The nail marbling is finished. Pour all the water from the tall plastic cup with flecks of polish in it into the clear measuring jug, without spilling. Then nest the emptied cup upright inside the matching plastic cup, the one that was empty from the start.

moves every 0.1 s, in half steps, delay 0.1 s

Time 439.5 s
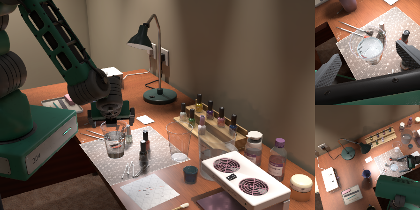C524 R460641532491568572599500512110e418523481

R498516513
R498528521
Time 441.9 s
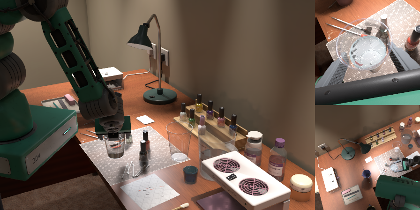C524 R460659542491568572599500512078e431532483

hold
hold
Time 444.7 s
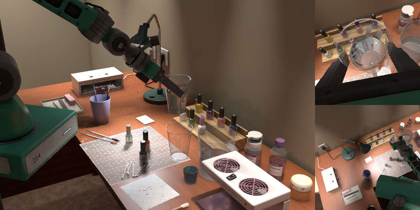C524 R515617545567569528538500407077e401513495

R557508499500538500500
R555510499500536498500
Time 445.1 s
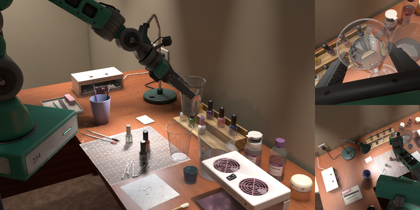C524 R527619545572569509512500401077e411516503

R541514500500530500500
R530512498500524498500
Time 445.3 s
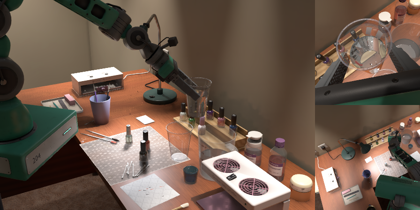C524 R532620545572569499499500400077e416519508

R518508498500516498500
R512504500500508498500
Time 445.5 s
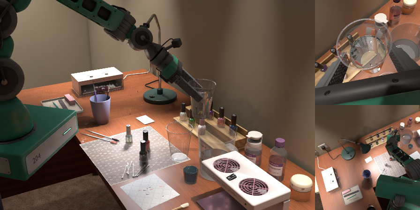C524 R534621545572569495493500400077e420521512

hold
hold
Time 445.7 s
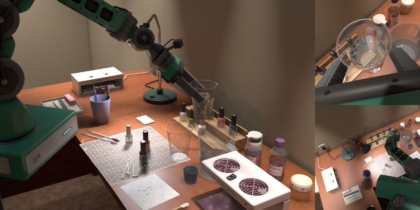C524 R536622544572568492489500401077e421523513

R500498500500500500500
hold
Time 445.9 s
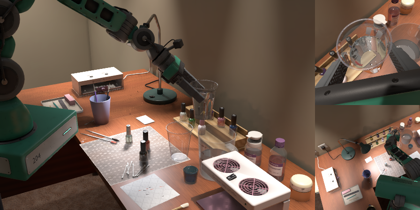C524 R536622545573568492489500401077e422523513

hold
R504500497506504501500
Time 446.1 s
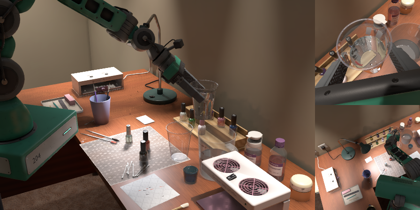C524 R536622545572569492489500401077e422523513

R507502495513508502500
R516506489521512504500
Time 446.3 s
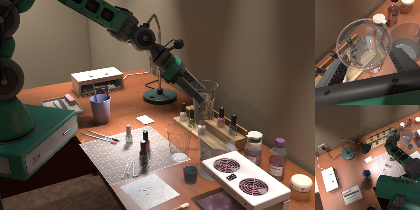C524 R536622544572569492487503401077e422523513

R522510485530518506500
R524510485536522507500
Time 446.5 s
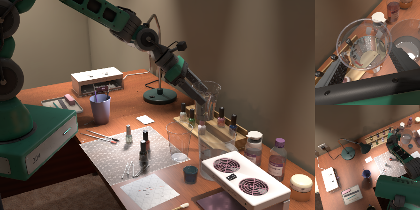C524 R538623543570571495482511402077e423523512

R523510483538524505500
R524508485537524503500
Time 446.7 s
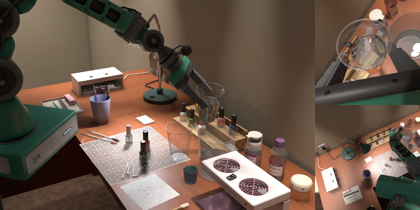C524 R541625541568573499473524407077e425523510

R522508485537522501500
R520508486538522498500
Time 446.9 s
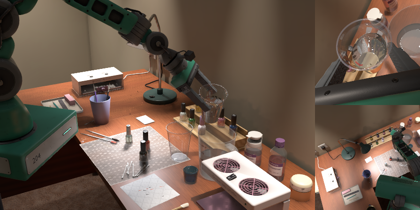C524 R543626540568574503465536414077e426524509

R517508484538522498500
R515506483536522497500
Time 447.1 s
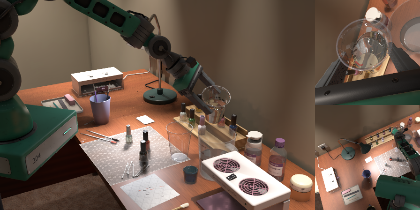C524 R545627538568573508458548423077e427524507

R515502485536522495500
R512498487536520495500
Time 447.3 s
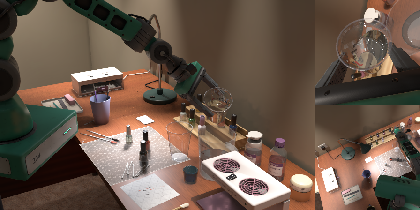C524 R547628537570571511453558433077e428525505

R510496488535518493500
R510492488533516491500
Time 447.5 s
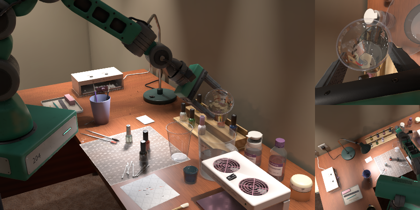C524 R548628535572567515450567445078e429525503

R506492491529514492500
R505492493525510493500
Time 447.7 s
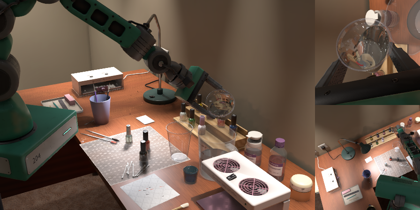C524 R549627534575563519449574456078e429525502

R504494491523508493500
R502494491521508494500
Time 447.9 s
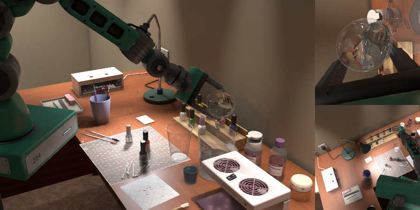C524 R550626534578559522450579465078e429525501

R503492493519508494500
R503490493519506492500
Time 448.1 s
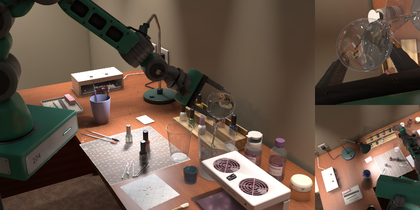C524 R550626533579556524450582472078e429526499

R501490494519506492500
R500492492519506492500
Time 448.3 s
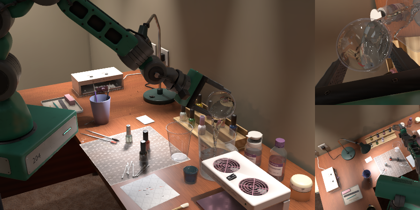C524 R550625532581553525452585477078e429526499

R500494492519504492500
R500494492519504492500
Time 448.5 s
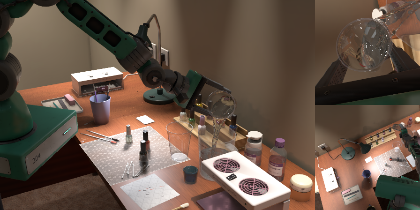C524 R551624531583549527453587485077e429526498

R498494490519504492500
R496494493519504492500
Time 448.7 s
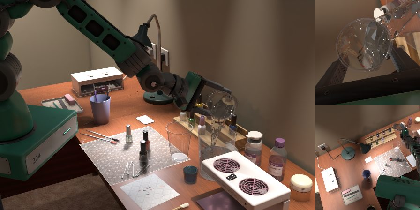C524 R551624530585544529456590493077e429527497

R498494492519504492500
R500494490519504492500
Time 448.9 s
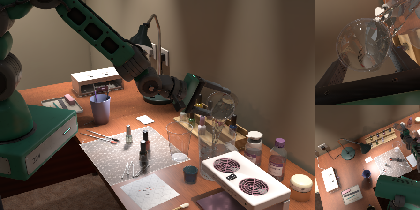C524 R550623530587539531459591500077e430528496

R498494488520504490500
R495492487524504487500
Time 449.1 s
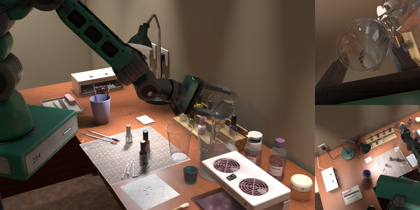C524 R550622529588534532462592507077e431528495

R493492485528504486500
R494490483530502486500
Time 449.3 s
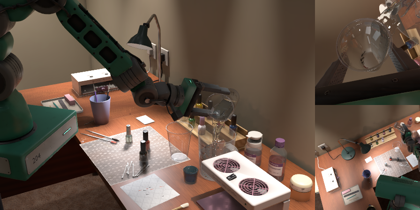C524 R550622527590527533466593516077e432530494

R494490483530502486500
R494492483528502486500
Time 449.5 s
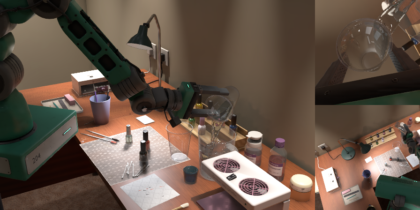C524 R549621526591521535470592524077e434533492

R493494485522500489500
R496496491513500493500
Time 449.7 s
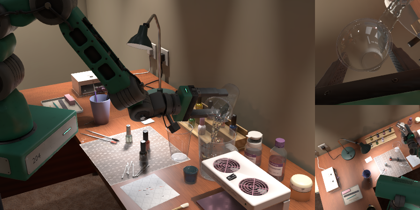C524 R548620523593512535475590536077e436536489

R497498496507500495500
hold
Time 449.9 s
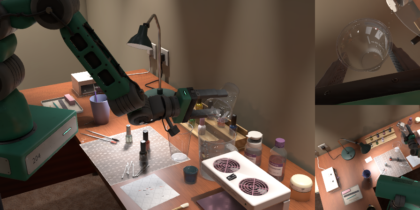C524 R548619522593508536477589539077e437538488

hold
hold
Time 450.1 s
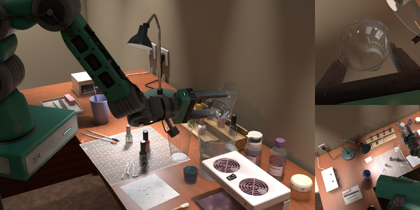C524 R548619523593507536478589540077e438539488

hold
hold
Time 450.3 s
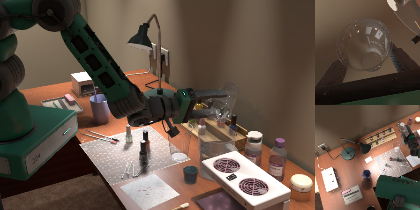C524 R548619523593507536478589540077e438540488

hold
hold
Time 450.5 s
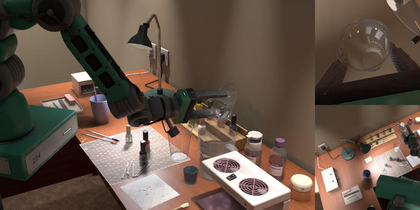C524 R548619523593507536478589540077e438540488

hold
hold
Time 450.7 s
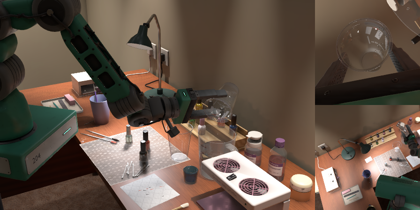C524 R548619523593507536478589540077e438539488

hold
hold
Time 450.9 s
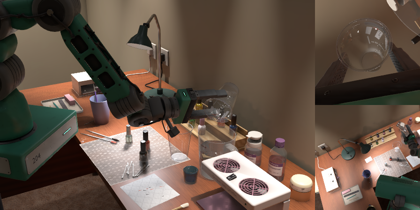C524 R548619523593507536478589540077e438539488

hold
hold
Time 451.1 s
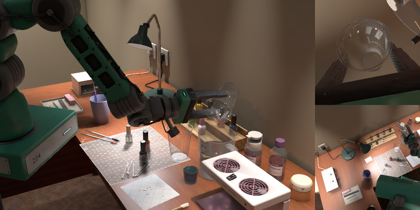C524 R548619523593507536478589540077e438539488

hold
hold
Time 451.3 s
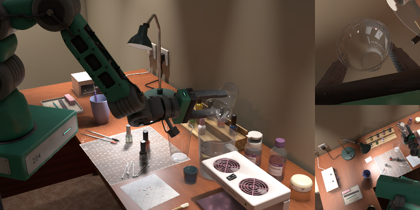C524 R548619523593507536478589540077e438539488

hold
hold
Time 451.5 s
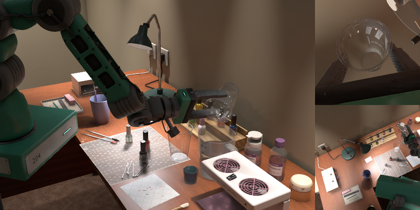C524 R548619523593507536478589540077e438539488

hold
hold
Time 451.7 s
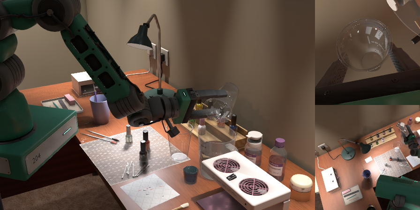C524 R548619523593507536478589540077e438539488

hold
hold
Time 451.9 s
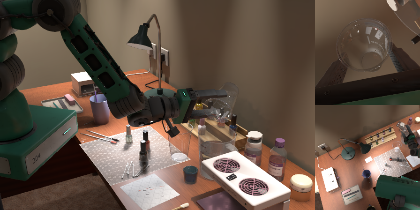C524 R548619523593507536478589540077e438539488

hold
hold
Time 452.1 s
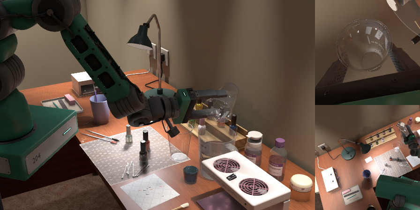C524 R548619523593507536478589540077e438539488

hold
hold
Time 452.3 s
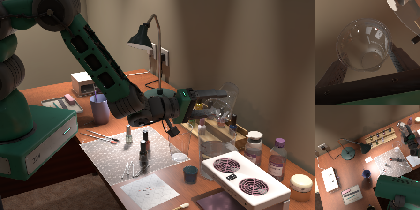C524 R548619523593507536478589540077e438539488

hold
hold
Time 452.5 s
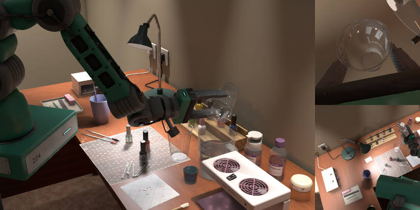C524 R548619523593507536478589540077e438539488

R500500500498500500500
R500498500492498502500
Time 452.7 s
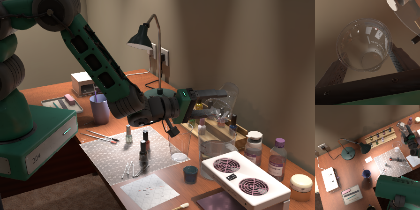C524 R548619523593507536478589540077e438539488

R498494502486494501500
R496490503473488499500
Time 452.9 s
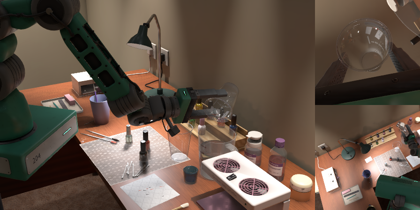C524 R548619523593509537477591536077e437539488

R493486504461484498500
R487484507453482499500
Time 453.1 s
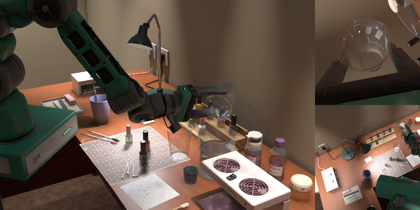C524 R548618523591511539476593528077e436537487

R484484509451482500500
R478488513451482500500
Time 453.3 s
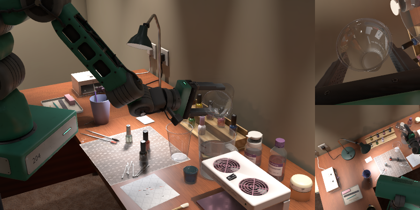C524 R546616524588519543476597506077e432534487

R474492513451482500500
R470494514449480498500
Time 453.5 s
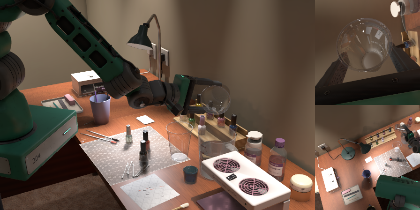C524 R544615525586525544476597492077e428530487

R468498515449480500500
R466502515449482500500
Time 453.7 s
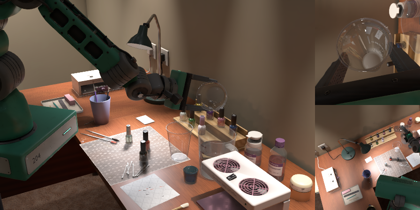C524 R540615527582535545479592467077e423526488

R463504518449482500500
R461508518449482500500
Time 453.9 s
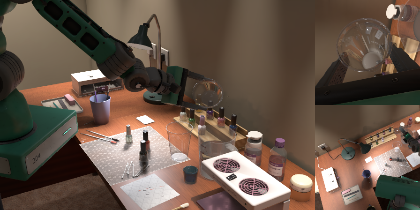C524 R536615529580543543482584450077e418523490

R460508516449480498500
R458514517451482500500
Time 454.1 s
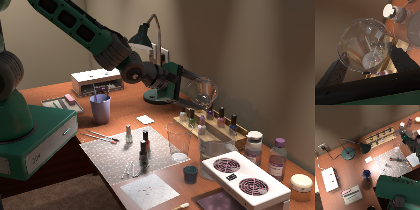C524 R532616530577550540487573434077e414520491

R456516517451482500500
R458518517449482500500
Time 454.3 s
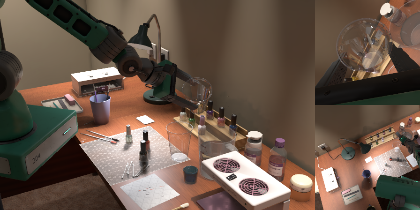C524 R528617532575556535492560421077e409519492

R460520516449482498500
R462520516449482498500
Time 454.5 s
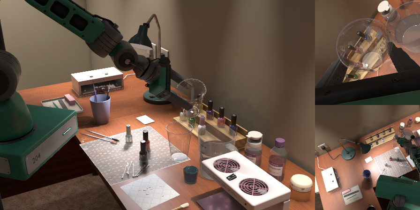C524 R523619534573562529498544410077e406517494

R466518513451482500500
R469518510455484499500
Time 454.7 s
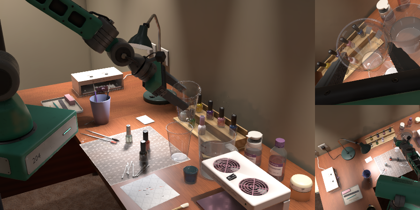C524 R520621535572565524503532405077e404517495

R477516507461486500500
R485510505473490499500
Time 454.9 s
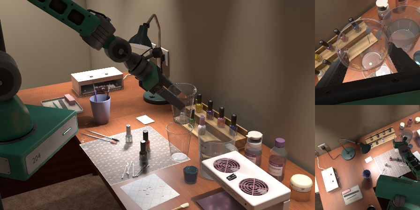C524 R516623536570569516511512401077e403517496

R493504504484494499500
R496502501
